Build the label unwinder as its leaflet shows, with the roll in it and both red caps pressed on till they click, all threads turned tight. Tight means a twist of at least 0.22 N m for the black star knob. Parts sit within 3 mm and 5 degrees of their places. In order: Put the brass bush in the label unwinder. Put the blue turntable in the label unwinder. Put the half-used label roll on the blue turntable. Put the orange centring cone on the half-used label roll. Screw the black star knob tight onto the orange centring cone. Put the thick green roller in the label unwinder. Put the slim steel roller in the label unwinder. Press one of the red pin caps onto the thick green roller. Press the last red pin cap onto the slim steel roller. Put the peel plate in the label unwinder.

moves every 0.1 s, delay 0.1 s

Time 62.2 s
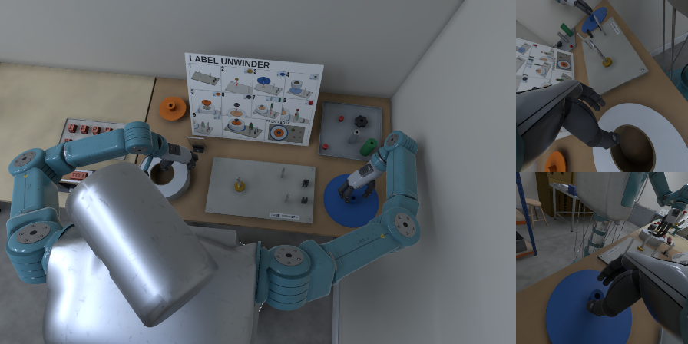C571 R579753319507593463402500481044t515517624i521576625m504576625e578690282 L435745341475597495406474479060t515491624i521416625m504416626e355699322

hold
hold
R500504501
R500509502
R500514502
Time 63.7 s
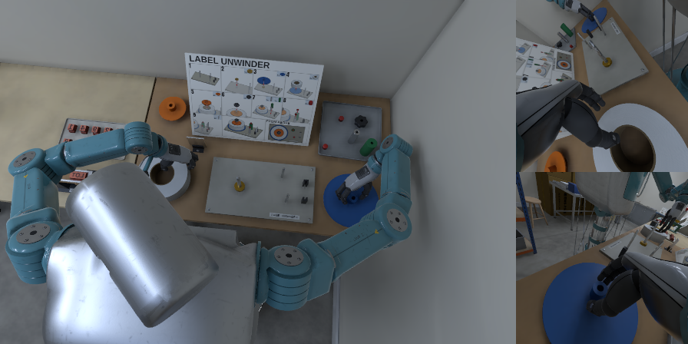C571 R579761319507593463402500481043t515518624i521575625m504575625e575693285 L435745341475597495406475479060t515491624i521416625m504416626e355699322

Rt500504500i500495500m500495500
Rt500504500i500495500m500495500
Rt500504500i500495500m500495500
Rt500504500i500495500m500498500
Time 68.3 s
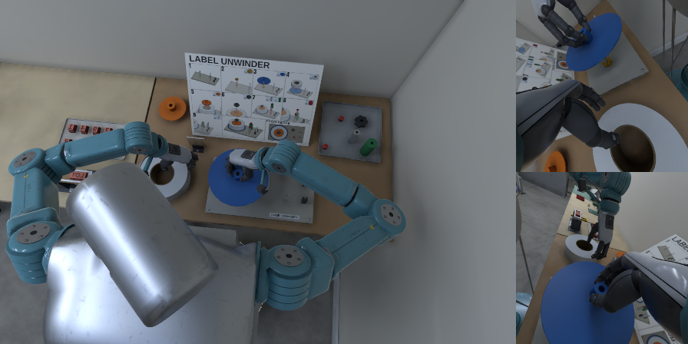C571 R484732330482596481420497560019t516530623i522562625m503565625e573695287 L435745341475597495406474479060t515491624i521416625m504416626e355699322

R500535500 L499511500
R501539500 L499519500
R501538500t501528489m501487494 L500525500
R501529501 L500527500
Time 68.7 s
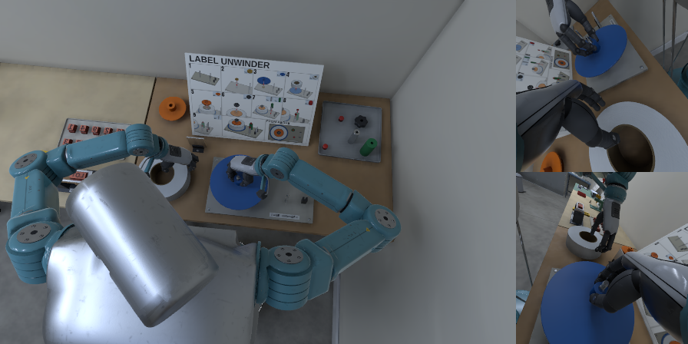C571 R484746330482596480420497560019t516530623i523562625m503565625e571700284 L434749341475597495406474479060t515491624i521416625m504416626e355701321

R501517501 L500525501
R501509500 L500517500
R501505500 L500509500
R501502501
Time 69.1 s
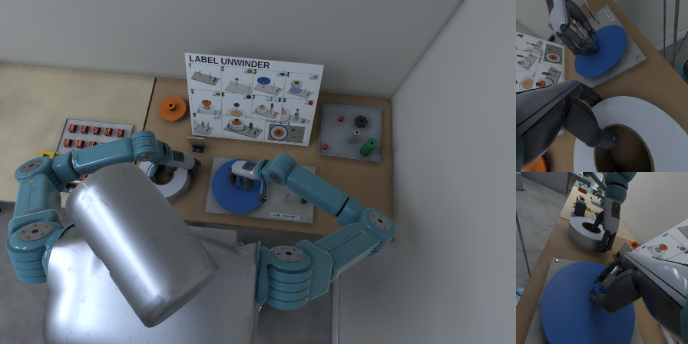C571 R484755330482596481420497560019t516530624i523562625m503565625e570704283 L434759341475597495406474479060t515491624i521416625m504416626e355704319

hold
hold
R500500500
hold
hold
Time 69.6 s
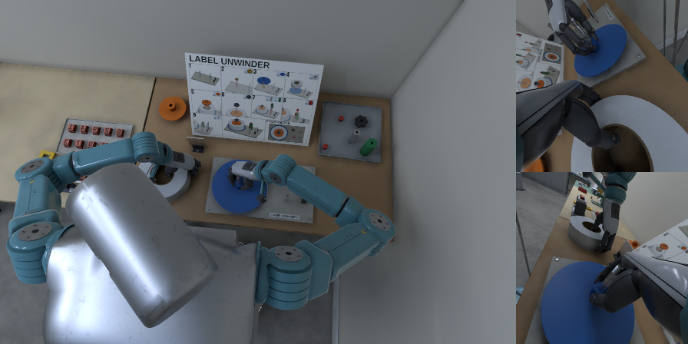C571 R484755330482596481420497560019t516530624i523562625m503565625e570704283 L434760341475597495406474479060t515491624i521416625m504416626e355705318

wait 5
R501500500500501500500t500520493i498487495m501490496 Lt500495500i500504500m500504499
R501500501500502500500t500506499i499496499m500497499 Lt500494500i500505500m500505499
R501500501500503500500t500499500i500501500m500501500 Lt500494500i500505500m500505500
R502498501500503500500t500499500m500501500 Lt500495500i500505500m500505500
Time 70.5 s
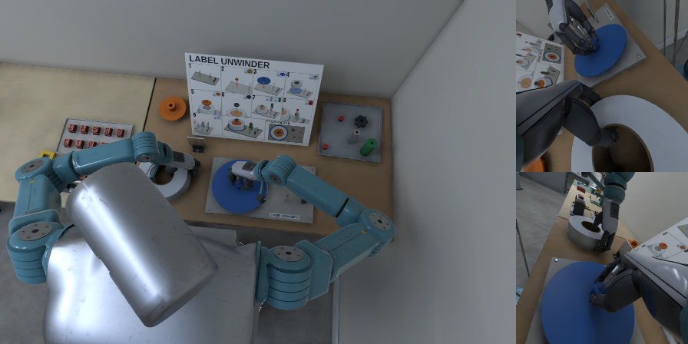C571 R484755330482596481421497561021t516529624i522563625m503566625e570704283 L434760341475597495406475479052t515487624i521420625m504419625e355705318

R505492501501503500500t500499500i500502500m500502500 Lt500496500i500505500m500505500
R511485502501503499500t500498500i500501500m500502500 Lt500496500i500505500m499500500
R525479503502506498500t500493500i500505500m500506500 Lt500496500i500499500m500499500
R540477504503509497500t499491500i499506499m500508500 Lt500501500
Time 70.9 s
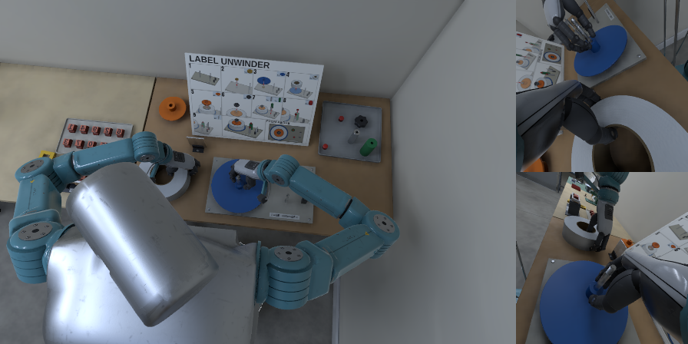C571 R487751331482597483424497565027t516527624i523569626m503569625e571702281 L435760341475597495406475479045t516482624i521423625m504422625e355705318

R546478502503511497500i498508499m501506500 Lt500490499i500508499m500505499
R546478501502511497500i498505500 Lt501478495i499518497m500510498
R546477501502511496500i499501500 Lt503467490i499523495m500513497
R547477500502511496500
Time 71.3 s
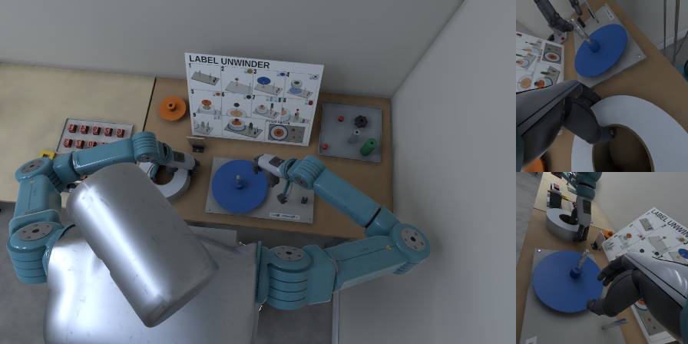C571 R506741332484598490435497576042t516519624i521577625m504575625e581689271 L435760341475597495406475479042t515480624i521424625m504423625e355705318

R547478499502512496500 Lt503467490i499523494m501513497
R547478498502512496500 L500499500
R546478497502511495500 L502490499
R547479496502511495500 L507479499499501501500
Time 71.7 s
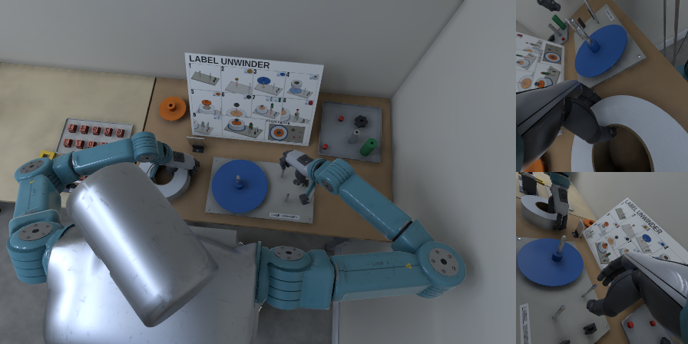C571 R527732332489599496449498586042t515518624i521576625m504576625e587671259 L434760341476597495406475479041t515479624i521425625m504423625e355705318

R547479495501511496500 L518466499
R548480494501511496500 L528459497500502501500
R548483493501511495500e493466473 L536455496
R546487492501511495500 L539458496500502502500
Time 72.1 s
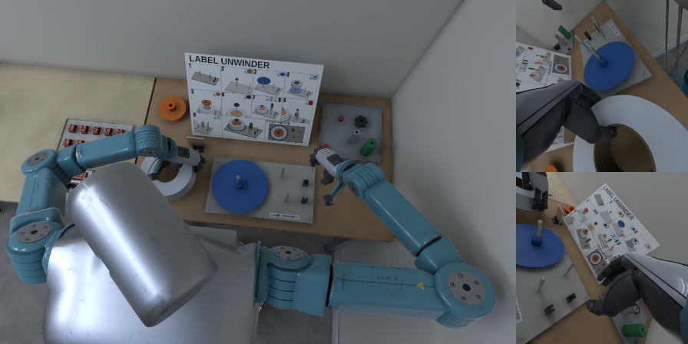C571 R549722329496600499466499594042t515518624i521576625m504576625e586649245 L445744340476597495405476481041t516480624i521424625m504424625e364702326

R536495493501509496500 L542463495
R524503495500506497500 L544468494500502502500
R512505497500503499500 L546472493
L548475493499502502500
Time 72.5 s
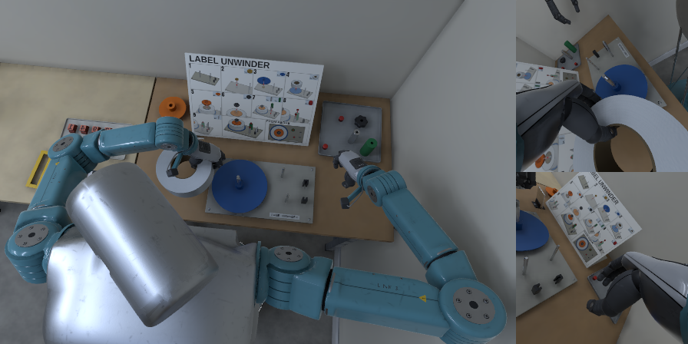C571 R560722327500600500475500597042t515518624i521576625m504576625e584644241 L461732338476597496405475483041t516480624i521425625m504424625e378699333

L549480492
L551484491500502502500
L551489491e551485501
L551494491500502501500e546477501
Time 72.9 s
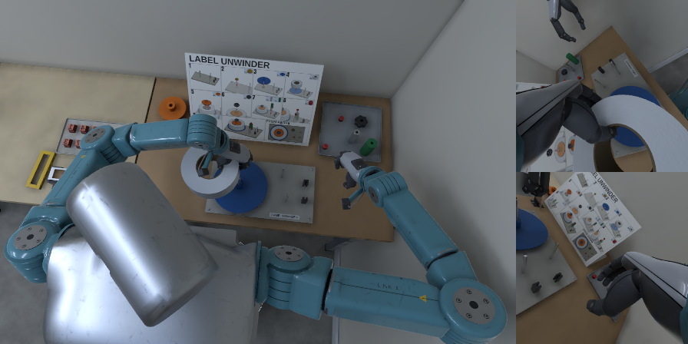C571 R561722327500600500475500597042t515518624i521576625m504576625e584643240 L485725334474597496404474486041t516480624i521424625m504424625e405692336

L545506492500502501500e537473501
L537519494e529475500
L521535497e515491498
L507544500e504509495
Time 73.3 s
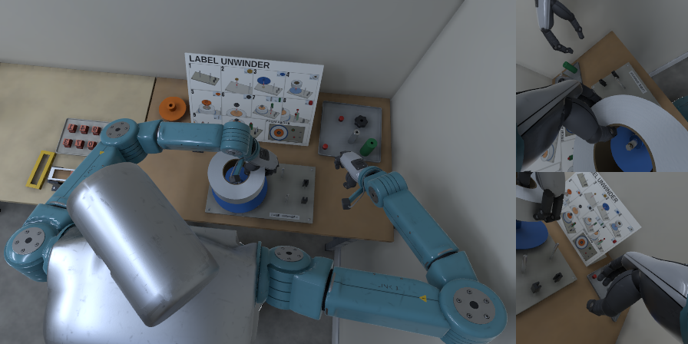C571 R561722327500600500475500597042t515518624i521576625m504576625e584644240 L500733331474596496404474488041t516479624i521424625m504424625e418685336

L499542501e499517494
L498532500e499514494
L499519500e500508496
L500508500e501503498
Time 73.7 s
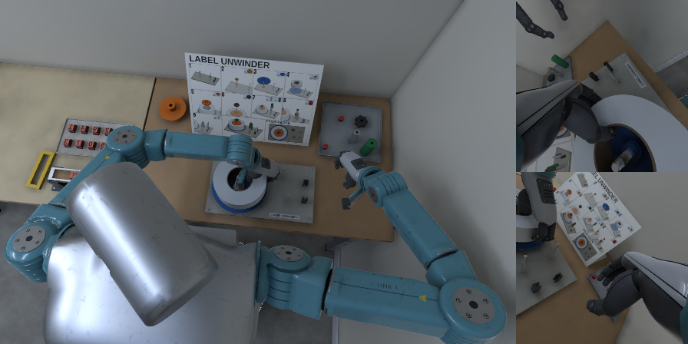C571 R561722327500600500475500597042t515518624i521576625m504576625e584643240 L500748332475597496404475488041t516480624i521424625m504424625e417691333

L500502500e502500499
Le502498500
L500498500
hold
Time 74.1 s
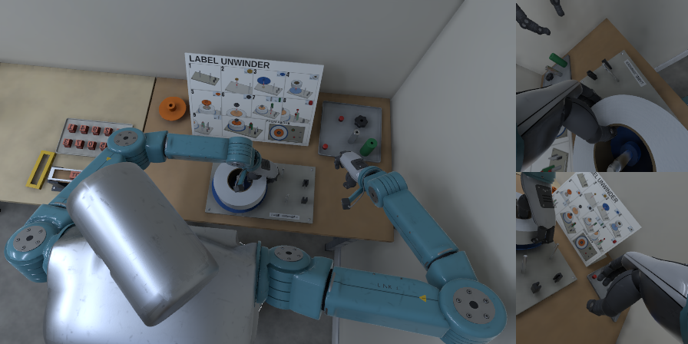C571 R561722327500600500475500597042t515518624i521576625m504576625e584644240 L500749332475597496404475488041t516480624i521424625m504424625e417692333

hold
L498501501501500504500
L496505502502500505500
L496506501502500504500t501468489i500523494
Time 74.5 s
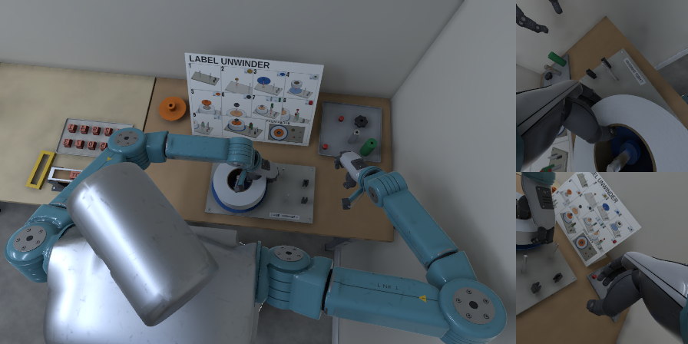C571 R561722327500600500475500597042t515518624i521576625m504576625e584644240 L499750332473596497405473487041t516480624i521424625m504424625e417692333

L498505500
L500504499
L500504500
hold
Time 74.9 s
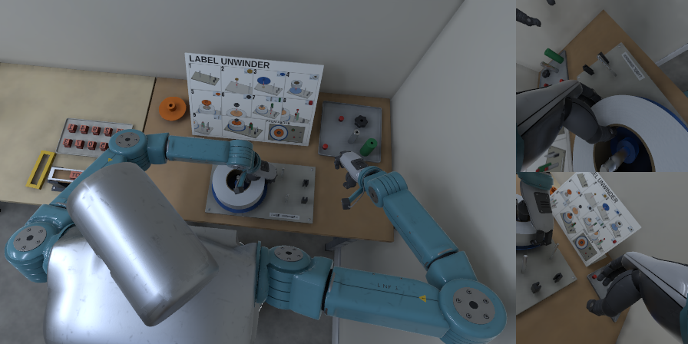C571 R561722327500600500475500597042t515518624i521576625m504576625e584644240 L499753332472596499405472487041t515479624i522425625m504423625e417693333

hold
hold
Rt499496501i499504501m500496498
Rt500487502i498514502m500482488
Rt500478501i496522500m501470468
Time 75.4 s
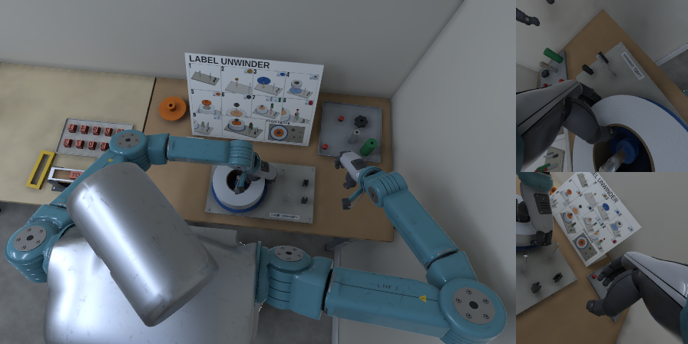C571 R561722327500600500475500597044t515516624i521578626m504573624e584644240 L499754332472596499405472487041t515479624i522425625m504423625e417693333

Rt500475498i495522498m502474458
Rt500481497i496517496m502487463
Rm501497484
Rm500498493
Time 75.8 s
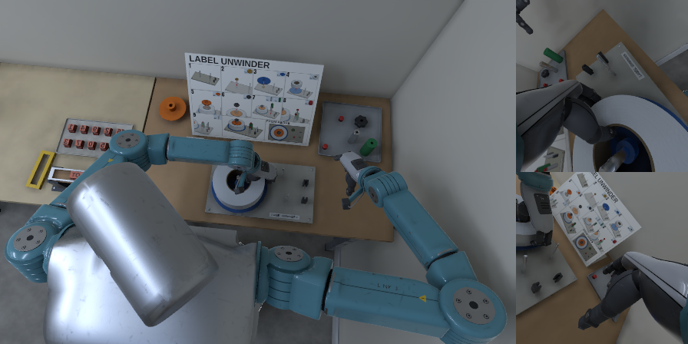C571 R561722327500600500475500597069t515490624i516604624m506544579e584644240 L499754332472596499405472487041t515479624i522425625m504423625e417693333

Ri500501500m500500496
Rm500500496
hold
Rt500503501 Lt502470491i499522495m500512497
